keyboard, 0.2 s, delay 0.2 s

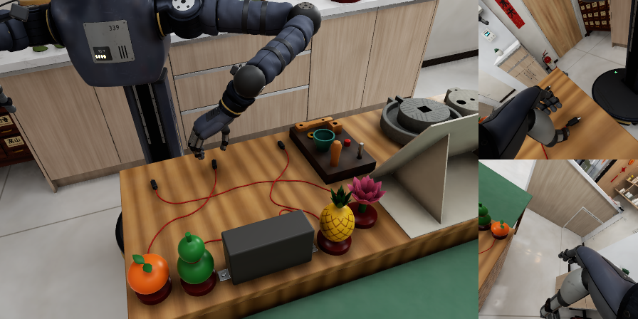R -479 331 551, 0 100 0, 1 0 -100, 96, tips 15 -12 123, 21 106 124, 4 106 125, -13 107 122, -28 104 102. L -110 558 744, -1 100 8, 99 0 13, 42, tips 15 -18 124, 21 -76 125, 4 -75 125, -13 -76 122, -28 -78 109. Base. Camera 629, -4 63 78, 100 7 0

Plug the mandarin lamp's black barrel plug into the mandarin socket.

L> a1 f20 w3 x13 thumb 0 -1 0 index 0 2 0 middle 0 2 0 ring 0 3 0 little 0 2 0
